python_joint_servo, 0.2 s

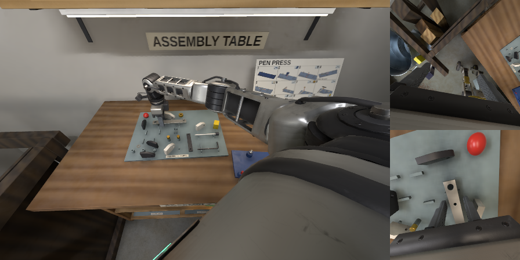R joints 67 21 -70 48 -113 84 -32, 584 -214 880, 0 0 -100, 83 -56 0, 39. L joints -26 134 36 81 128 -97 17, 437 362 1250, 0 0 -100, 0 -100 0, 110. Torso joints 474. Base. Head -38 48. Camera 102 -49 1345, 53 -41 -74, -62 -79 0
right.servo_j([1.177, 0.372, -1.214, 0.833, -1.977, 1.473, -0.555])
right.gripper.move(0.039)
left.servo_j([-0.462, 2.333, 0.633, 1.411, 2.228, -1.693, 0.295])
left.gripper.move(0.110)
torso.move(0.474)
base.move(0.000, 0.000, 0.000)
head.move(-0.665, 0.837)

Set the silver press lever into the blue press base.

right.gripper.move(0.000)
